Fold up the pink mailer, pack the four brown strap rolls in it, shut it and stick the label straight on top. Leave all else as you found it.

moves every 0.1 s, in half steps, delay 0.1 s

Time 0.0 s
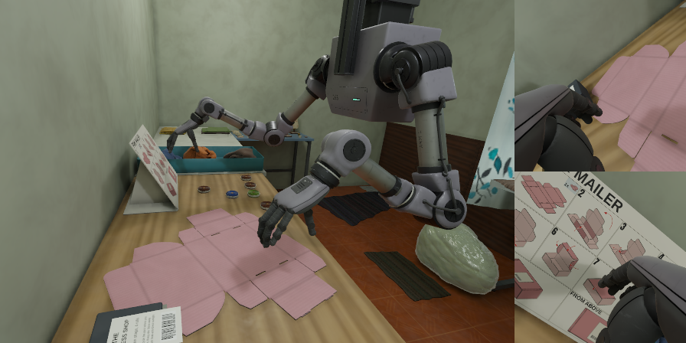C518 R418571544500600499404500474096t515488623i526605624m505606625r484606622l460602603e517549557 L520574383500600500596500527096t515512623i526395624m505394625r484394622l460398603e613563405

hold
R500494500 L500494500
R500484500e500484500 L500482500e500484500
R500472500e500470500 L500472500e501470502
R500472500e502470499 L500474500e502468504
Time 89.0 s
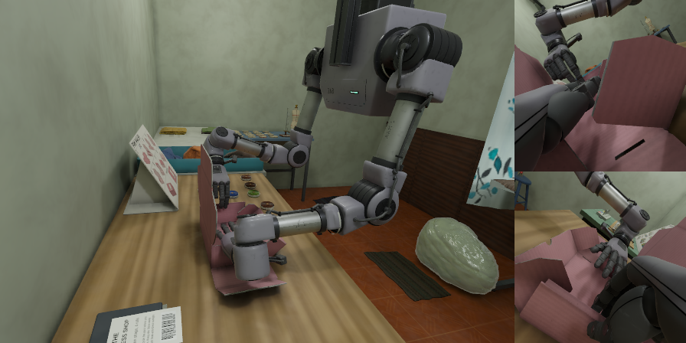C518 R473597465507598480530479407004t515538624i521557626m505557625r489540565l473538558e537561512 L492616417491588546529546416029t555396574i530357597m505347602r480355597l456378585e571560402

Ri498482492m500483491r500500497
Rt505531484r500500497l500500498
Rl500500498
Rr500500497l500500498
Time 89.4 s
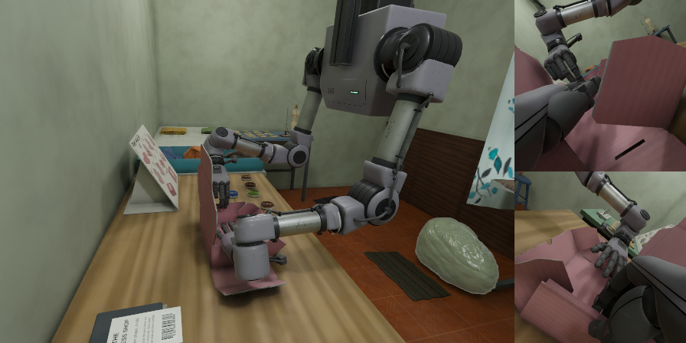C518 R473597465507598480530479407003t514539623i521557625m505557625r489540561l473538556e537561512 L492616417491588546529546416029t555396574i530357597m505347602r480355597l456378585e571560402

R499500503495500498500
R500500504487500495500r500501497l500501498
R499500507480500494500
R499500507477500493500
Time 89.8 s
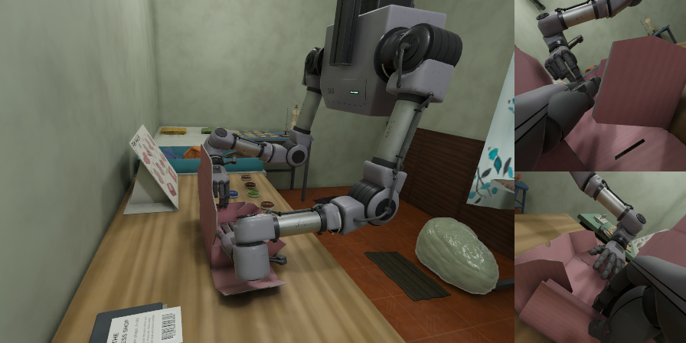C518 R473597465509596474530473409003t514539623i521557625m505557625r488541558l473538553e537561515 L492616417491588546529546416029t555396574i530357597m505347602r480355597l456378585e571560402

R499502507474500492500t505530485i498481491m500482490r500501499l500501498
R499500507474500492500
R499500507474500492500
R499500507474500492500i498479491m500481489r500501499l500501499
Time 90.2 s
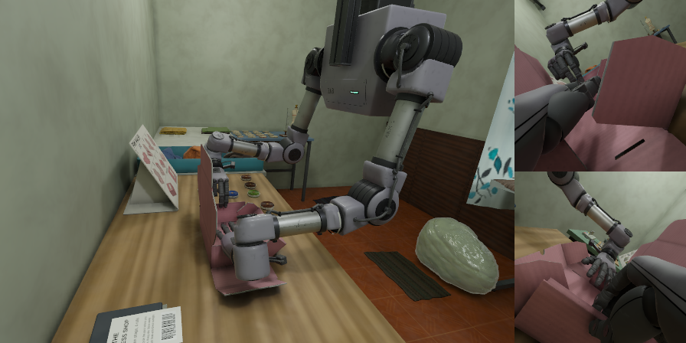C518 R473597466514590458528456415003t514540623i521558626m505558626r488542557l472539551e534560524 L492616417491588546529546416029t555396574i530357597m505347602r480355597l456378585e571560402

R499502507474500492500
R499500507474500492500t506528486m500480488r500501499
R499500507474500492500
R499500507473500490500
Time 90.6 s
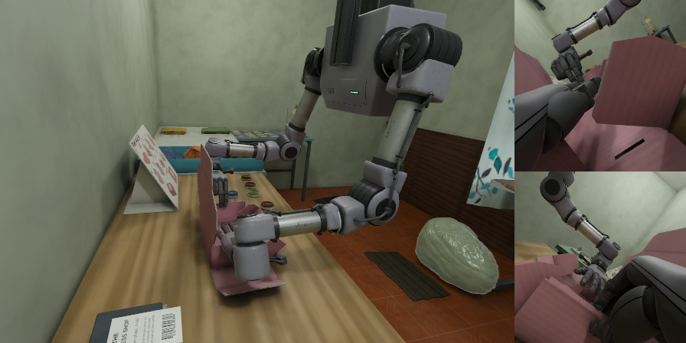C518 R473597466518580443525440424003t514541623i522559626m505559627r488543556l472540550e531558529 L492616417491588546529546416029t555396574i530357597m505347602r480355597l456378585e571560402

R501500506479500492500
Rt505527488i498476489m500478487
hold
R501498502
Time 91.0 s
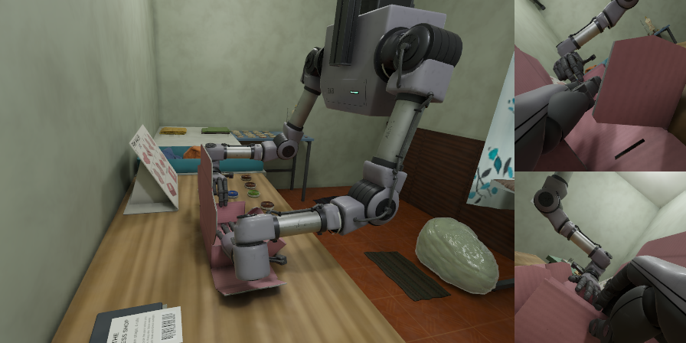C518 R473597466521573435523432431004t514540623i522560627m505560627r488543556l472540550e529557531 L492616417491588546529546416029t555396574i530357597m505347602r480355597l456378585e571560402

hold
hold
R500492504t503514495i499487496m500488494
R498488510t500500499i500499500m500499500
